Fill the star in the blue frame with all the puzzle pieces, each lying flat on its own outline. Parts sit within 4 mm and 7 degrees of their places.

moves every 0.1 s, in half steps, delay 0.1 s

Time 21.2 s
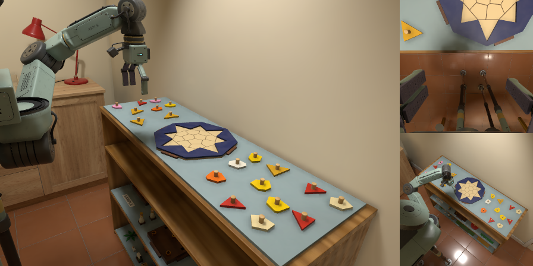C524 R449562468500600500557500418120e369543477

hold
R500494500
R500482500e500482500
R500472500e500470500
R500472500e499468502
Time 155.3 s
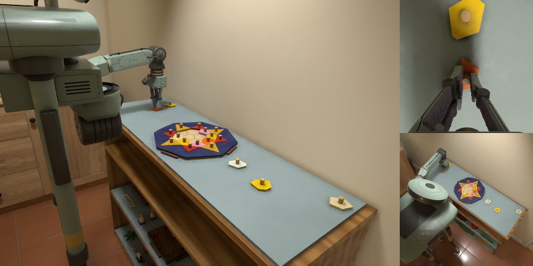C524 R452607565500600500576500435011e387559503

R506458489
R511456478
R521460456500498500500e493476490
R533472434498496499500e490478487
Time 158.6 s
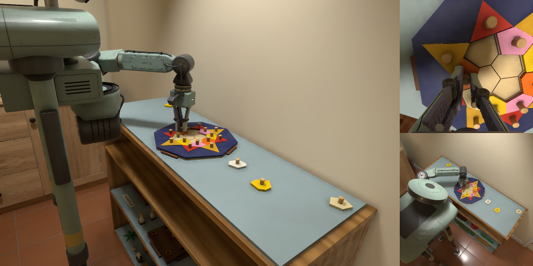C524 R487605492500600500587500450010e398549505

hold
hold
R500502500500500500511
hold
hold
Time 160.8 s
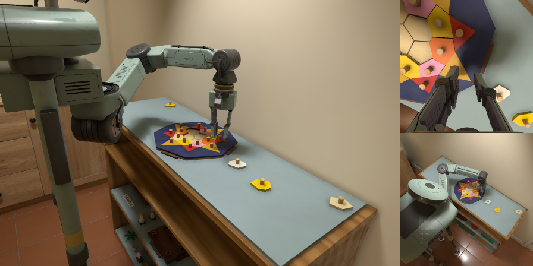C524 R524595458499600500596501471026e446544508

R601500411501482498500e629512453
R598502414500482497500e613496441
R598500411500482497500
R598500411500484497500
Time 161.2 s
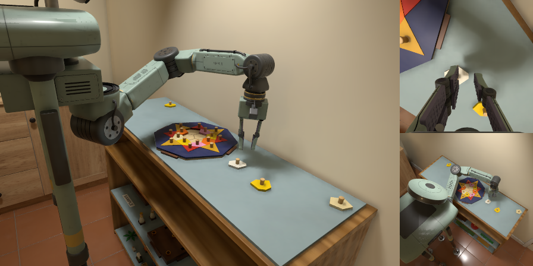C524 R543595441499600500599501483026e474544497

R600500412500484497500
R602500412500482497500e592502406
R600500412500482497500e583500397
R600500412500484497500e575506391
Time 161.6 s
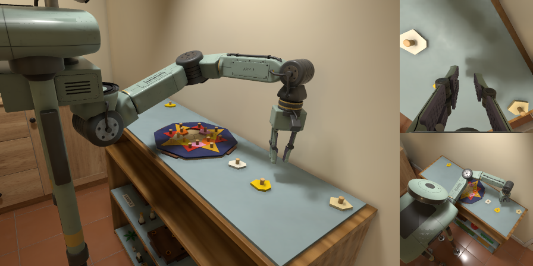C524 R564595422499600500600501496026e495544479

R601500414500484497500
R602502412500482497500
R592502422501484498500
R578500434502486497500
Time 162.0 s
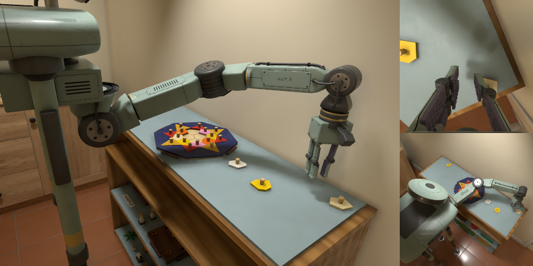C524 R587595400499600499600501510026e511547452

R560500451501490496500
R540504470500494497500
R523506487
hold
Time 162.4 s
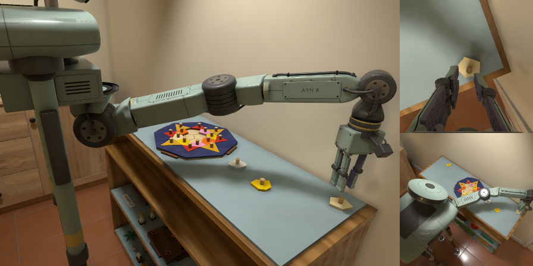C524 R597595390499600500599501516026e517552427

hold
hold
hold
R503516502
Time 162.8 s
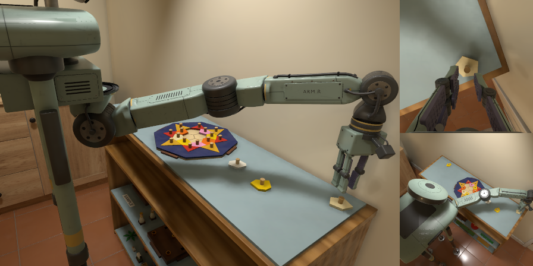C524 R598595390500600500599500516026e517553425

R504534501
R504546501e501512516
R502544501
R500532503
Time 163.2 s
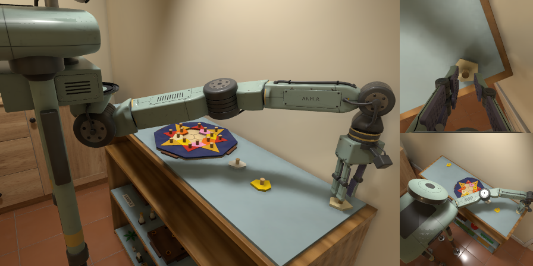C524 R599603390500600500599500516026e518555427

R500520500500498500474
R500510500
R500504500
hold
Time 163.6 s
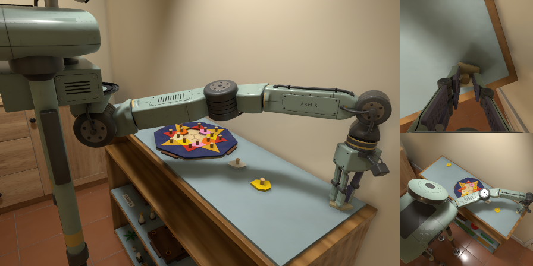C524 R599606390500600500599500517017e518556429

hold
hold
hold
hold
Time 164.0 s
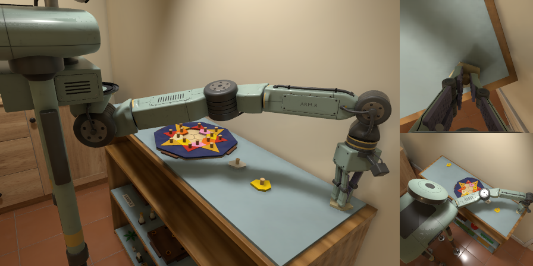C524 R599606390500600500599500517011e518557429

R500486500
R499470502500502500500
R492458507500508500500
R481456515500516500500
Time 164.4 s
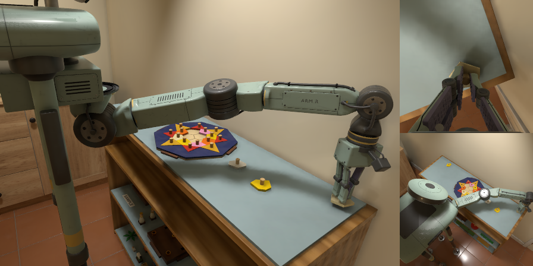C524 R599602391500600500599500516010e518555428

R463460532500530500500
R445470549500544500500
R429484564499558502500e464472623
R415494576499570502500e451476634
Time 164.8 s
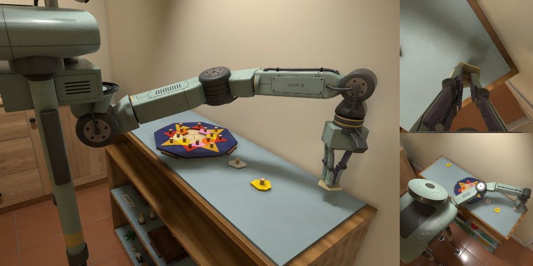C524 R592595397501600500600499496010e515550442

R405500581500576503500e440486631
R404502583500578503500e436496620
R405502581500578503500e433504610
R408500581499576504500e432512599
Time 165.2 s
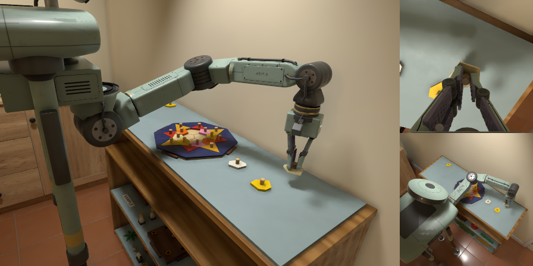C524 R573595413502600500584499445010e503546470

R407500582500576503500e426516594
R408502581500576503500e423518585
R407502580500576503500e417522580
R408500581500576503500e414528573
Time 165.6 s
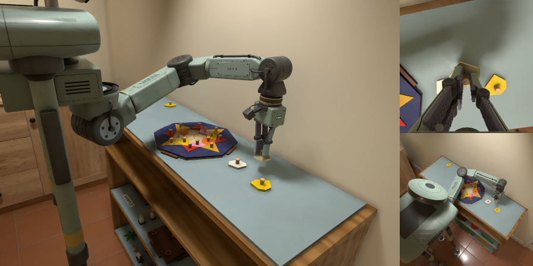C524 R551595432501600500536500407010e487549490

R408500581500576503500e407522565
R408500581500576503500e395508558
R407500580500578503500e386500551
R405500581500578503500e380500542
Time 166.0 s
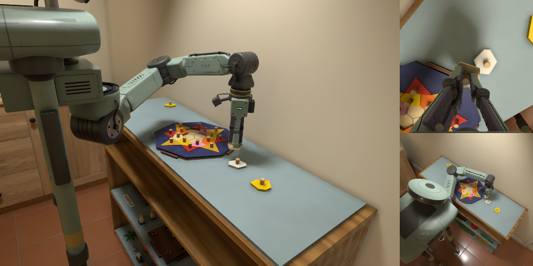C524 R534595447501600500488500401010e466553505

R409502579500576503500e374492530
R409502579500576503500e372500523
R418498571499568502500e383498511
R431500561499556502500e402508506
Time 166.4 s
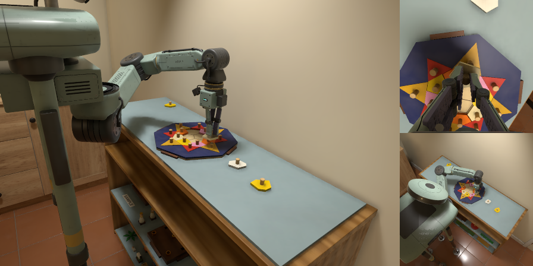C524 R512595466501600500432500427010e439552512

R449504547502544501500e426500499
R462508534502532501500e444494495
R477518520502520501500e464500498
R487528510500510500500e482514501
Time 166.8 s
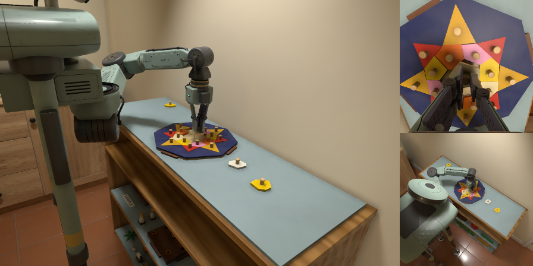C524 R502596476500600500414500449010e422553512

R496532505e493516502
R499526502
R500516500
R500506500500500500500
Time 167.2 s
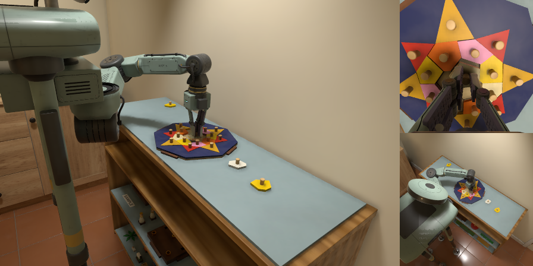C524 R501602476500600500412500452010e419555513

hold
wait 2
R500500500500502500500
R500502500
R500506500
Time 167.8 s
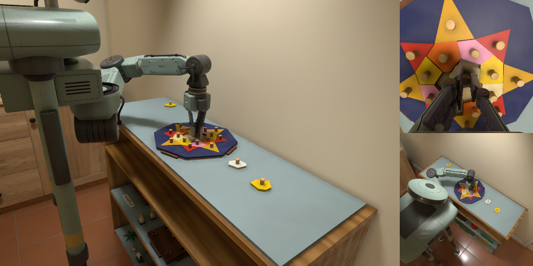C524 R501602476500600500412500452010e419556513

R501510498
R502510494
R502508491
R499504494
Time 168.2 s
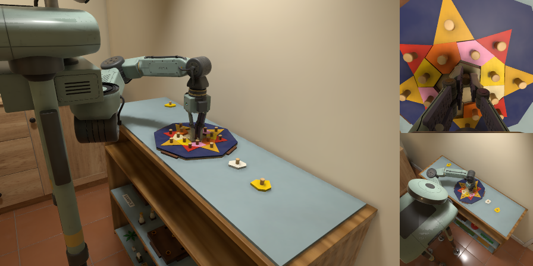C524 R501604476500600500412500453010e420557513

R500504497
hold
hold
hold
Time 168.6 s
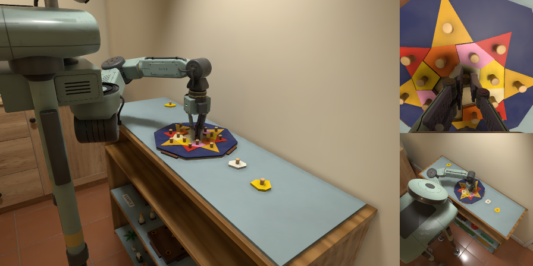C524 R501605475500600500412500453010e420557513

R500500500500500500511
hold
hold
hold
hold
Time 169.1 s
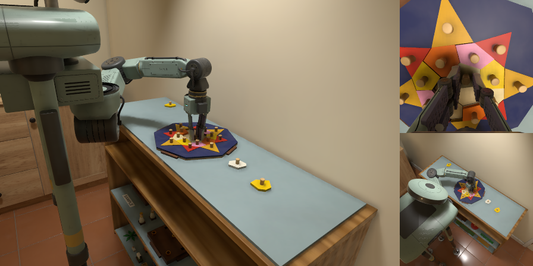C524 R501605475500600500412500453022e420557513

hold
R500492500
R500476500
R498462506
R495458516500498500500e486480495
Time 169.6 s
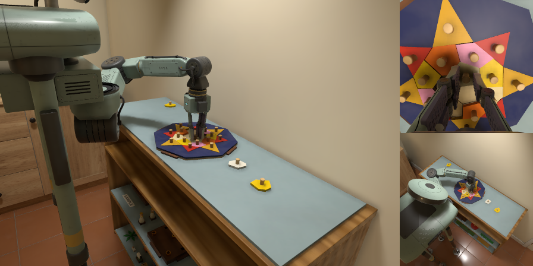C524 R501603475500600500412500453022e420556513

R488464536500496500504e475486493
R480478555500494500500e459492491
R474488581500490500500e441480482
R468494601500488500500e436486481
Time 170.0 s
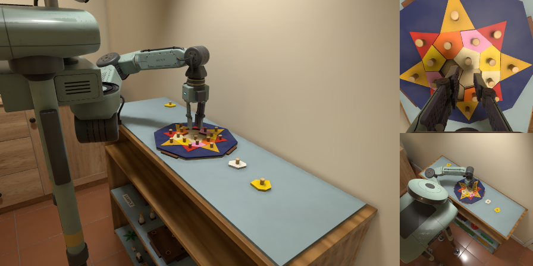C524 R498595482500600500413500450026e415554512

R464498613500486500500e443504486
R461502616500486500500e453514489
R463502615502486501500e461504488
R463500615502486501500e468480483
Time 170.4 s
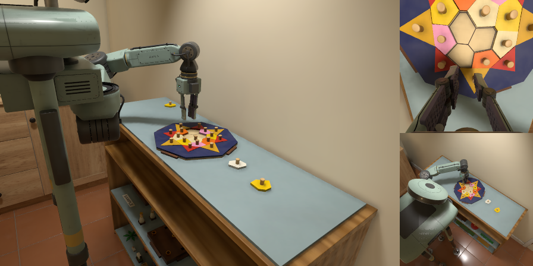C524 R491595505500600499418500442026e403553508

R461500616502486501500e478480486
R461500616503486500500e488494493
R463502618503486500500e497506500
R464500616503488500500e506508505
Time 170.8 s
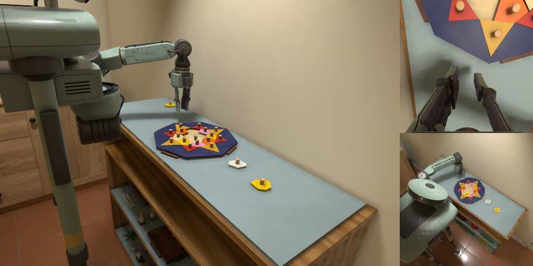C524 R483595530500600499425500434026e398551506

R464500616502486501500e514508508
R463500618502486501500e523506510
R465502615503486500500e530504513
R464502616503486500500e539504515
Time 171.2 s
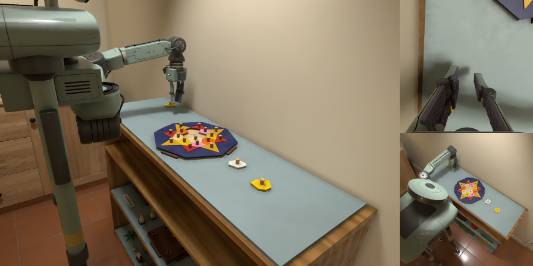C524 R475595555500600499432499427026e401553508

R467500606503488500500e545506517
R474502586502490501500e546506512
R483502562502492501500e541498509
R490502543e529500505
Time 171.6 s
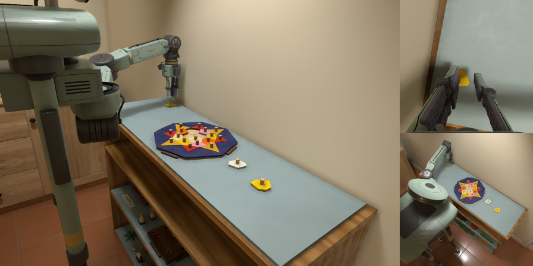C524 R468595576500600499439499421026e410554511

R496502522504498501500
R501502508
hold
hold
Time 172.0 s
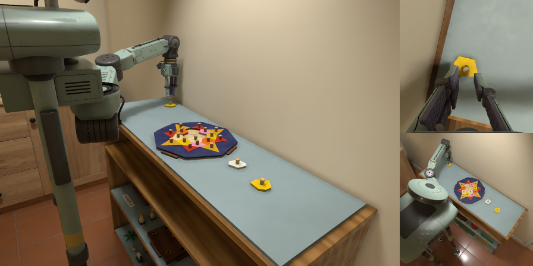C524 R466595582500600500441500420026e414554512

R500500500500500500500
R500508500
R500524500
R500540500
